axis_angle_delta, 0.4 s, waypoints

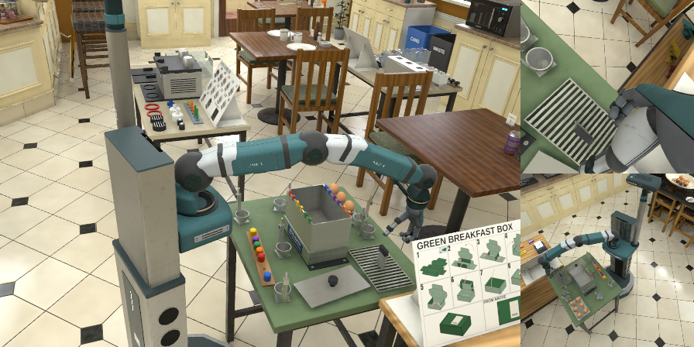R 613 -321 135, -58 16 -80, 77 -21 -60, 54, tips 15 0 125, 22 68 98, 5 70 104. Base. Camera -440 -996 1033, 51 69 -51, 82 -57 5

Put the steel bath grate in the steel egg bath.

position: -2.4 1.0 -0.3; rotation: -0.07 -0.09 -0.99 0.5; gripper: 5.4; thumb: 0.0 0.0 0.0; index: 0.1 0.0 -0.1; middle: 0.0 0.0 0.0
base: 0.0 0.0 0.0
